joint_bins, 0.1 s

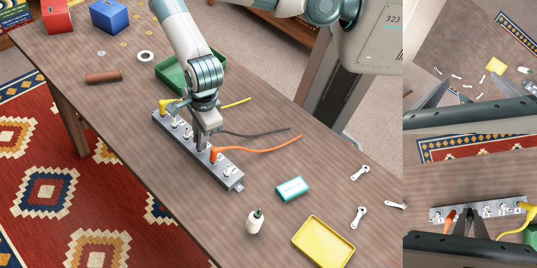R joints 29 100 -35 123 -86 80 -92, 380 -547 69, -1 1 -100, -88 -48 0, 19. L joints 110 1 -87 55 -75 104 -124, 684 -42 301, 0 0 -100, 0 -100 0, 128. Torso joints 606. Camera 947 -556 861, -60 1 -80, -4 100 5

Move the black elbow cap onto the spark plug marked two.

128 128 129 128 129 129 128 0 128 128 128 128 128 128 128 255 128
